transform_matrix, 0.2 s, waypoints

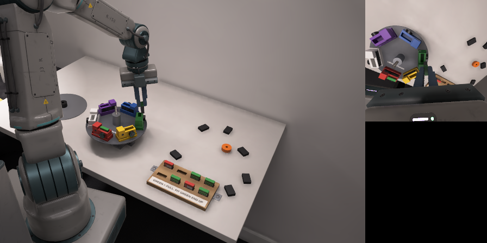R 466 -69 160, -3 -12 -99, 43 -90 9, 9. Camera -363 -355 759, 78 14 -61, 23 -97 8
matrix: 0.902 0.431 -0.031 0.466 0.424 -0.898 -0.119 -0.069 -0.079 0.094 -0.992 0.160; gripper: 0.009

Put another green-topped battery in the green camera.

matrix: 0.955 0.293 -0.049 0.475 0.285 -0.950 -0.126 -0.056 -0.083 0.106 -0.991 0.149; gripper: 0.000
